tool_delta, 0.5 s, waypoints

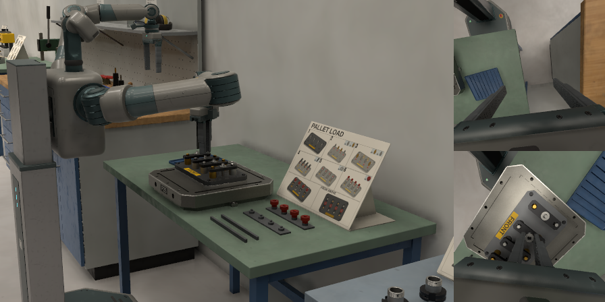R -83 545 2238, 0 100 0, 52 0 85, 22. L -344 309 2864, 0 100 0, -47 0 88, 128. Base. Camera 703, 0 24 97, 100 0 0

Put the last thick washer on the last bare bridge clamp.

R501500515500500500478 L500500500 B500500500
